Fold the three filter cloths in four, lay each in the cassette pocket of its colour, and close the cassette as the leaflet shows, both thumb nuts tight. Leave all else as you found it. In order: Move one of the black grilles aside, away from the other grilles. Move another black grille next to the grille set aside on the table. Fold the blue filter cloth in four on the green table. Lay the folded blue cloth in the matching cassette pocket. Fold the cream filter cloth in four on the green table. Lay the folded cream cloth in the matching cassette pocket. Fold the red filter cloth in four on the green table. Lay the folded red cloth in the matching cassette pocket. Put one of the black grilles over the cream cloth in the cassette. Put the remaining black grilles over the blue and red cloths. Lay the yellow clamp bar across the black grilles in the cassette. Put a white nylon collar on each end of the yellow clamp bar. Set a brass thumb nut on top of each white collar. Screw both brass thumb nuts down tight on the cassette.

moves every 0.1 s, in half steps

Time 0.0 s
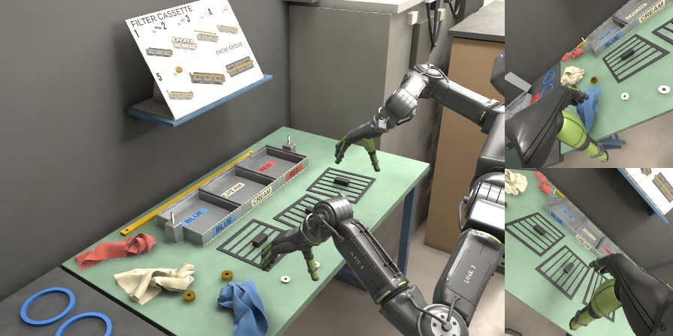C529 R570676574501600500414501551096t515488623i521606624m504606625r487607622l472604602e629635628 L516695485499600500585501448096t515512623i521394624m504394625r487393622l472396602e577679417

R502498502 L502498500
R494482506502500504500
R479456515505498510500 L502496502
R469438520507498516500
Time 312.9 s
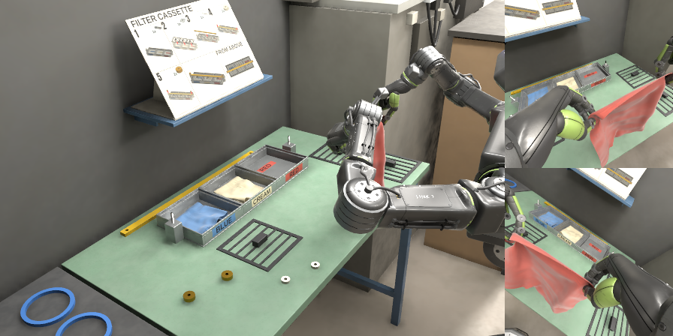C529 R595660609490598482412500547000t515545621i523556624m506554623r490543556l478542551e669653651 L564661569532588534572500430000t516456622i524443625m505444624r490457556l478458551e549639463

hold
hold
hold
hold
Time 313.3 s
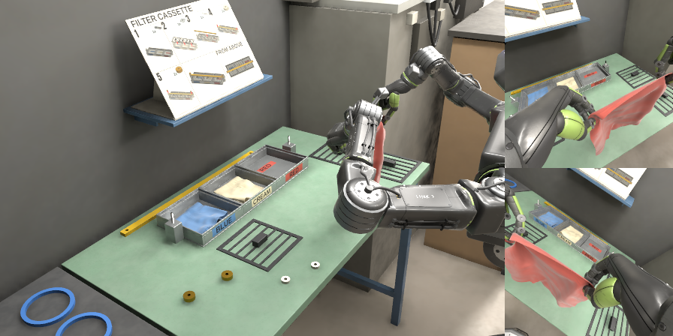C529 R595660609490598482412500547000t515545621i523556624m506554623r490543556l478542551e669653651 L564661569532588534572500430000t516456622i524443625m505444624r490457556l478458551e549639463

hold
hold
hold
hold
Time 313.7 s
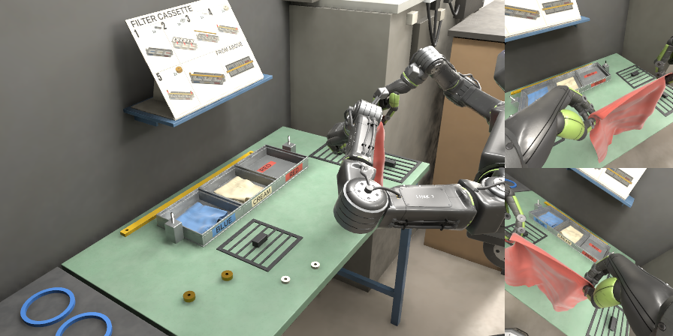C529 R595660609490598482412500547000t515545621i523556624m506554623r490543556l478542551e669653651 L564661569532588534572500430000t516456622i524443625m505444624r490457556l478458551e549639463

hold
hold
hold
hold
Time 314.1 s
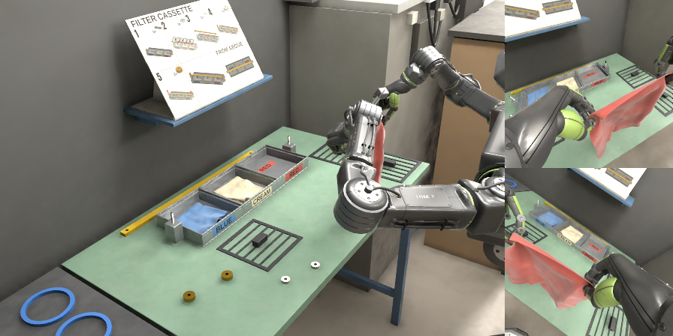C529 R595660609490598482412500547000t515545621i523556624m506554623r490543556l478542551e669653651 L564661569532588534572500430000t516456622i524443625m505444624r490457556l478458551e549639463

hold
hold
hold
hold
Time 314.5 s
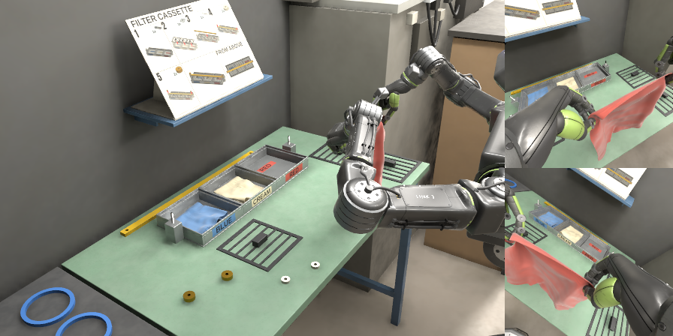C529 R595660609490598482412500547000t515545621i523556624m506554623r490543556l478542551e669653651 L564661569532588534572500430000t516456622i524443625m505444624r490457556l478458551e549639463

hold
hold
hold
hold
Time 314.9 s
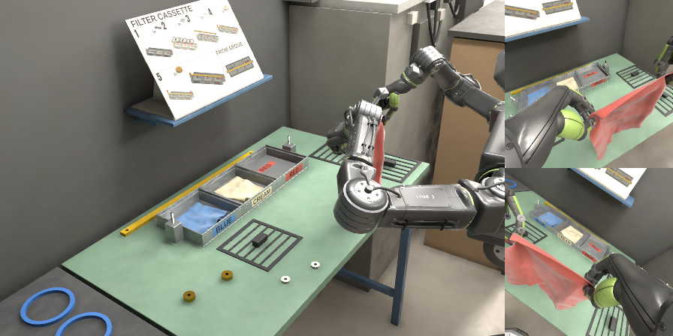C529 R595660609490598482412500547000t515545621i523556624m506554623r490543556l478542551e669653651 L564661569532588534572500430000t516456622i524443625m505444624r490457556l478458551e549639463

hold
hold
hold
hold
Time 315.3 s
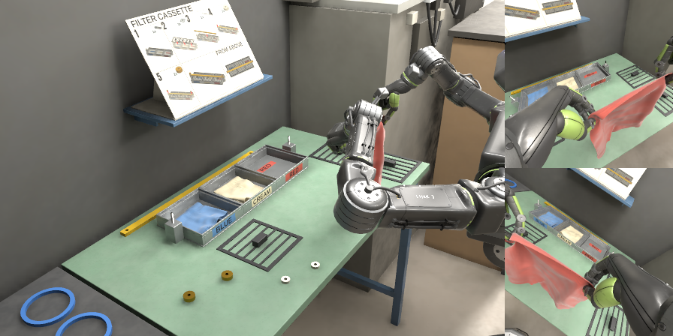C529 R595660609490598482412500547000t515545621i523556624m506554623r490543556l478542551e669653651 L564661569532588534572500430000t516456622i524443625m505444624r490457556l478458551e549639463

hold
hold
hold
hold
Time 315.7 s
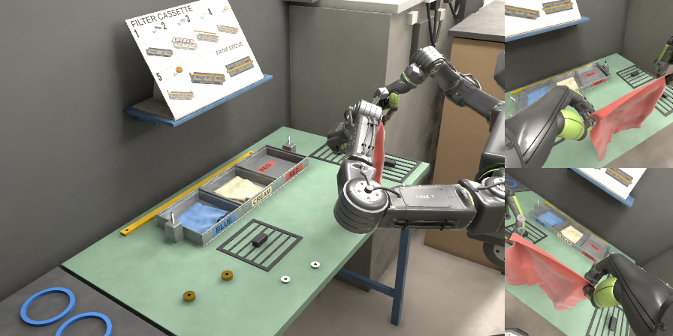C529 R595660609490598482412500547000t515545621i523556624m506554623r490543556l478542551e669653651 L564661569532588534572500430000t516456622i524443625m505444624r490457556l478458551e549639463

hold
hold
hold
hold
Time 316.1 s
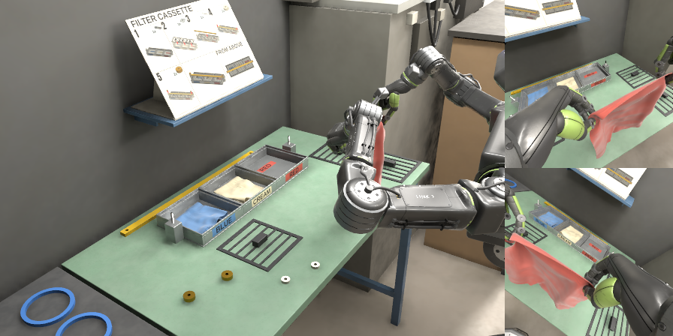C529 R595660609490598482412500547000t515545621i523556624m506554623r490543556l478542551e669653651 L564661569532588534572500430000t516456622i524443625m505444624r490457556l478458551e549639463

R502500500 L500500498
R500516500 L500514500
R498536500 L498530500
R498544502 L498538500
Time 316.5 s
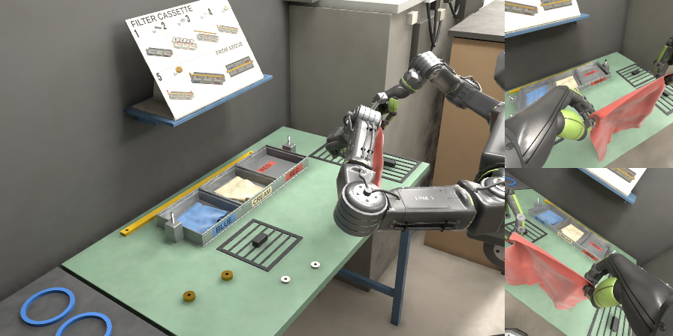C529 R594665609490598482412500547000t515545621i523556624m506554623r490543556l478542551e670655651 L563666570532588534572500430000t516456622i524443625m505444624r490457556l478458551e549641463

R496544504 L494538502
R487540509 L487536509
R477538516 L477536516
R471538520 L471538520
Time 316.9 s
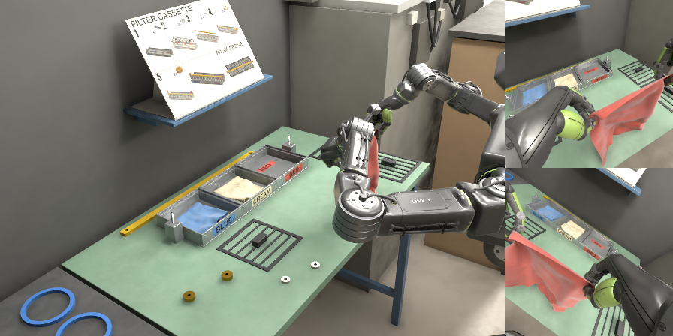C529 R590674612491598482412500547000t515545621i523556624m506554623r490543556l478542551e672660651 L559674573532588534572500430000t516456622i524443625m505444624r490457556l478458551e548645464

R471536522 L471538520
R473534520 L471536520
R473536520 L473536518
R469534522 L469534520
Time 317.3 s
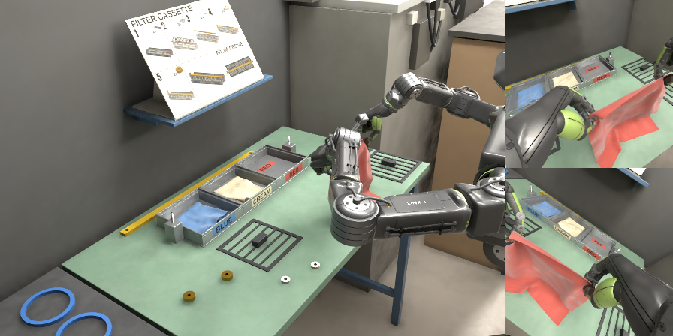C529 R584683617491598482412500547000t515545621i523556624m506554623r490543556l478542551e672664651 L553683578533588533572500430000t516456622i524443625m505444624r490457556l478458551e548650467

R466532524 L466532524
R464532526 L464530524
R464530526 L464530524
R464530526 L464532524e498512528
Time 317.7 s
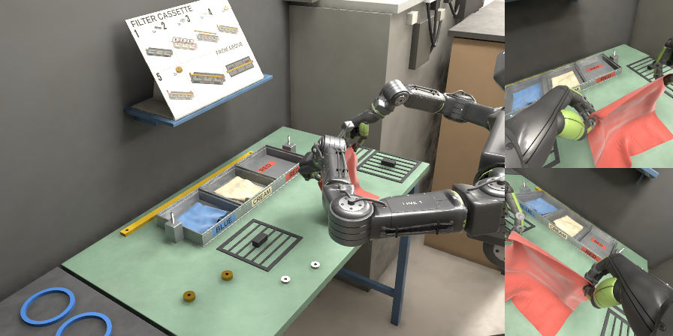C529 R575690623491598481412500547000t515545621i523556624m506554623r490543556l478542551e669668650 L545690584533588534572500430000t516456622i524443625m505444624r490457556l478458551e547654473

R464530526 L464532524e498508530
R466530526e484508495 L464530524e500514530
R466530526 L464530524
R462526529 L462528527
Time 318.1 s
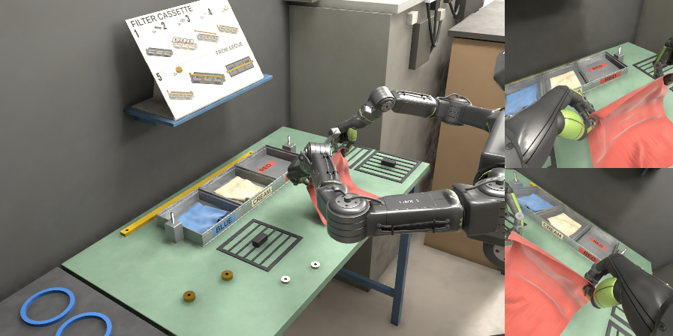C529 R567697629491598481412500547000t515545621i523556624m506554623r490543556l478542551e666670649 L536697590533588534572500430000t516456622i524443625m505444624r490457556l478458551e547657479

R458526529 L458528529500500500500
R458524531 L456524529
R458526531 L458524529
R458524531 L458524529
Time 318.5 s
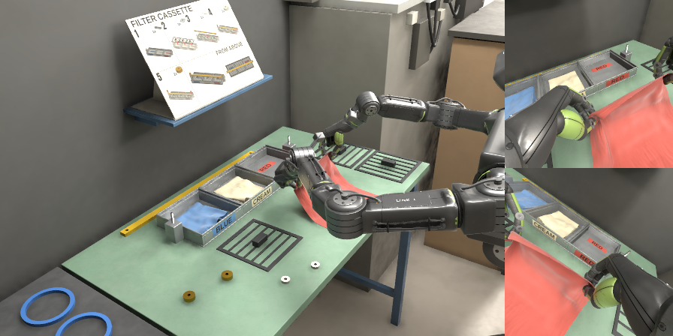C529 R558703636491598481412501547000t515545621i523556624m506554623r490543556l478542551e659673646 L527703597533588533571499430000t516456622i524443625m505444624r490457556l478458551e548661488

R460524531 L458526529
R460524529 L458524529
R462522527 L462524527
R475512518 L477514514
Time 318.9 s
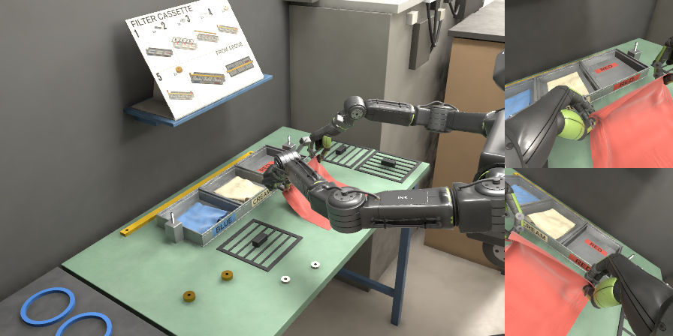C529 R549709643491598481412501547000t515545621i523556624m506554623r490543556l478542551e652674643 L518709603534588533571499430000t516456622i524443625m505444624r490457556l478458551e550665499

L494502502
hold
hold
hold
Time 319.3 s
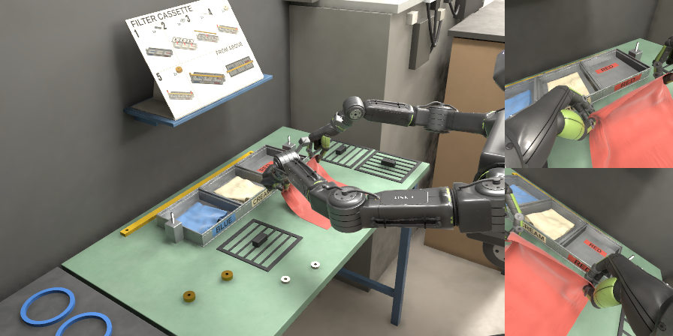C529 R549709643490598482412500547000t515545621i523556624m506554623r490543556l478542551e651674643 L518709604533588534572500430000t516456622i524443625m505444624r490457556l478458551e551665500

hold
R515486487502500504500 L513486489500500504500
R530472476505500508500 L527472480500500506500e488480469
R536466472505500508500 L534466474500500506500e487472461
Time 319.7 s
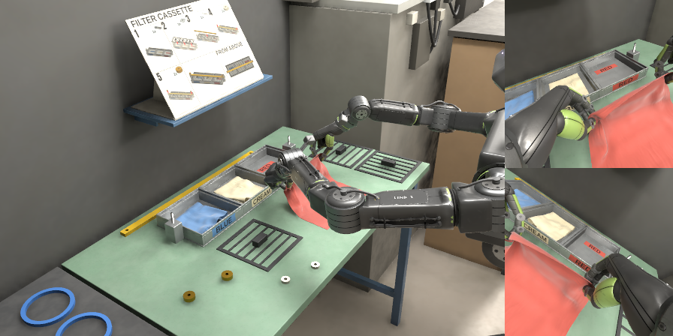C529 R552705640487598484412496547000t515545621i523556624m506554623r490543556l478542551e655674644 L521706601530589534572502430000t516456622i524443625m505444624r490457556l478458551e549663496

R536470472505500508500 L534468476500500506500
R534480474505500510500e533496512 L531480478500500506500
R534490474505500510500 L529490478498500506500
R534494472505500510500 L529494478498500506500
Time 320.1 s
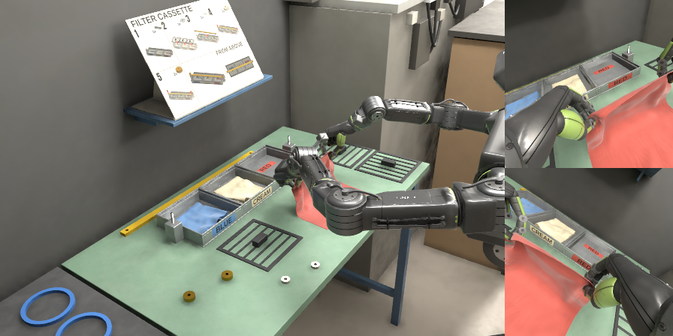C529 R559702635480597487413488547000t515545621i523556624m506554623r490543556l478542551e663674647 L527702596525591533572505430000t516456622i524443625m505444624r490457556l478458551e548659488

R536494470505500510500 L529494478499500508500
R536494470505500512500 L528494476499500508500
R536496472507500512500 L530496476498500506500
R534508474509500511500 L529504478501500508500
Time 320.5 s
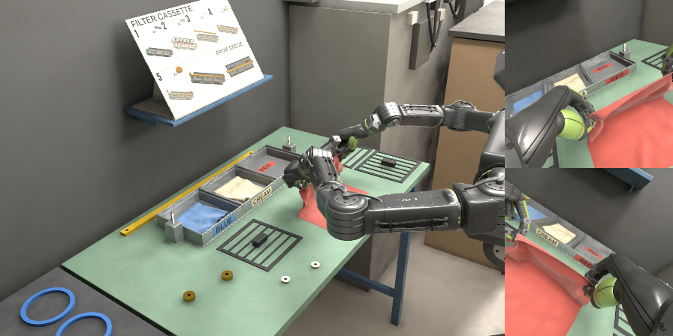C529 R567701629471595492414478547000t515545621i523556624m506554623r490543556l478542551e672676648 L533702592520592533572509431000t516456622i524443625m505444624r490457556l478458551e547658483

R534518472509500511500 L529514478501500510500
R534524470509500511500 L529520478501500508500
R536524470509500511500 L529520478501500508500
R536524470511500511500 L529518478501500510500
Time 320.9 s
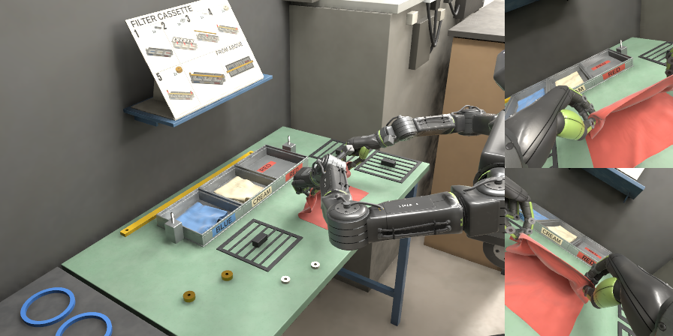C529 R574707623463593499417467545000t515545621i523556624m506554623r490543556l478542551e680680647 L539706587513593533571515431000t516456622i524443625m505444624r490457556l478458551e547661478

R534524472511502511500 L529520478501500510500
R530528474511502511500e526518492 L525522480501500508500e503512486
R525532478511502509500 L521526483499500508500
R523534480511500509500 L519528485499498508500
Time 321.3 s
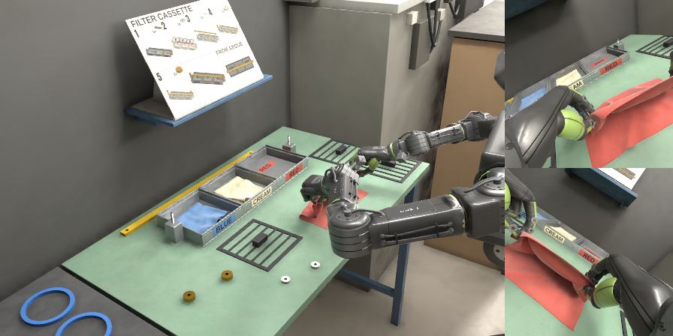C529 R579713618455589507421457543000t515545621i523556624m506554623r490543556l478542551e686684646 L544712584506594533570519431000t516456622i524443625m505444624r490457556l478458551e548664475

R521534481509500509500 L517528487498498506500
R513518487 L511514491498500504500
R506504494502500502500
L502498498
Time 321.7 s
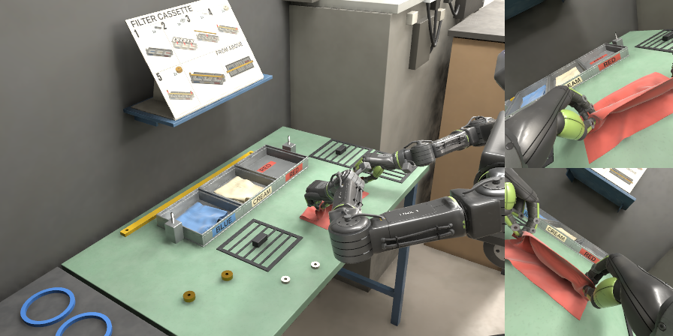C529 R582717616452587510422453542000t515545621i523556624m506553623r490543556l478542551e689688644 L545715582504595532570520431000t516456622i524443625m505444624r490457556l478458551e548667474

hold
R500498498
hold
R490486507498500498500 L490488505500500498500
R472464524494500494500 L473470516500500494500
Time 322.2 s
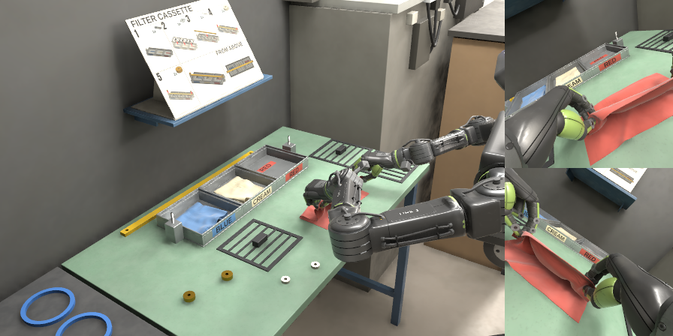C529 R581716617453588509422454542000t515545621i523556624m506553623r490543556l478542551e688688644 L545714583505595532570520431000t516456622i524443625m505444624r490457556l478458551e548667474

R456446535491500491500 L460458527499500490500
R452442535489498489500 L456454529499500488500
R452452535491498491500 L458464529499502490500e496468528
R454472535493498492500 L460480529e498480532
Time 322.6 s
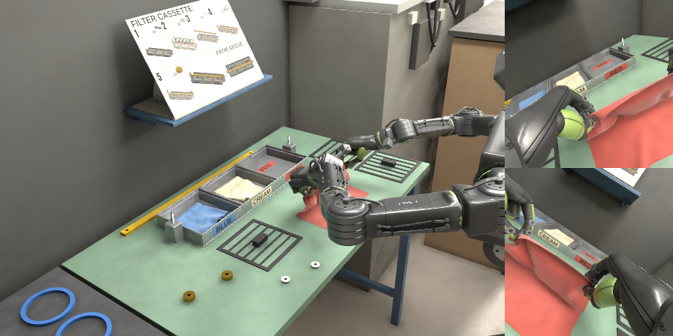C529 R569705626460592502418464544000t515545621i523556624m506554623r490543556l478542551e679681647 L535706590513594531571513430000t516456622i524443625m505444624r490457556l478458551e547660480

R454488537495500492500 L460492531498500498500e501488538
R452492539495500492500 L460498531496500496500
R471500522 L475504518498498500500
R506514494502500504500 L504512496500498504500
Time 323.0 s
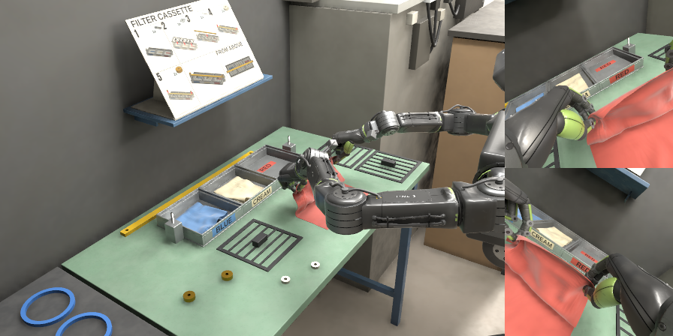C529 R562705632464593499416468545000t515545621i523556624m506554623r490543556l478542551e672679647 L528707595514595529571511431000t516456622i524443625m505444624r490457556l478458551e547658488

R532524474505502508500e528514498 L527518478501500508500
R538526467507502510500e532514498 L532518472503500508500
R536526468505500510500e532518496 L530520474503498508500
R534528468505498508500 L526522476501498508500
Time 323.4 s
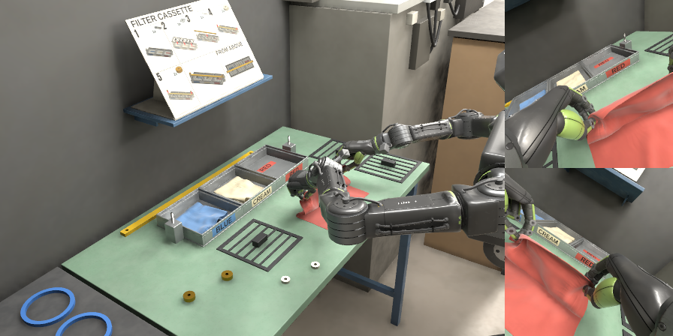C529 R569711625458591503419461544000t515545621i523556624m506554623r490543556l478542551e679683646 L534711590508595530571516431000t516456622i524443625m505444624r490457556l478458551e547661482

R534528472504500506500 L528524476500500506500
R534526472504500506500 L530522476500500506500
R534526470506502506500 L530522476498500506500
R534526470506502504500 L530520476498500506500
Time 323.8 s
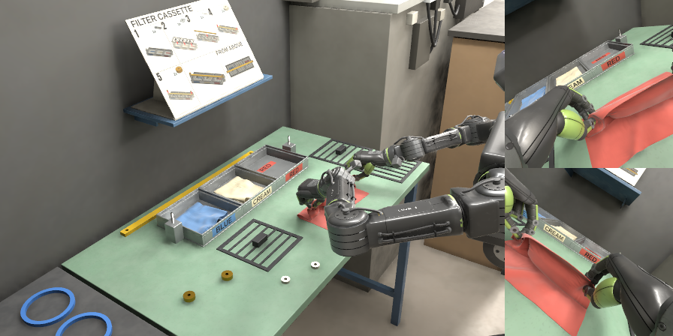C529 R576717619454589507421456543000t515545621i523555624m506554623r490543556l478542551e685687644 L540716585503595530570519431000t516456622i524443625m505444624r490457556l478458551e548666478

R532526472506500504500 L530522476498500504500e503514486
R532526472506500504500 L530524476498498504500e503514488
R527520478 L523518482e503514490
R513508489 L511506491500500502500e502506496
